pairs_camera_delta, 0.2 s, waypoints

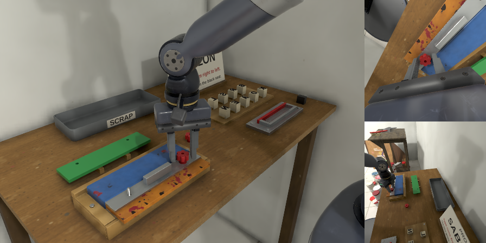R 1 72 684, 1 88 47, -98 11 -19, 36. Base. Camera 455, -1 -88 -47

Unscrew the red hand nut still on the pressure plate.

position x=+0 y=+0 z=-1 rotation rx=+0.2 ry=+26.1 rz=+13.8 | base forward=+0 left=+0 turn_left=+0.0
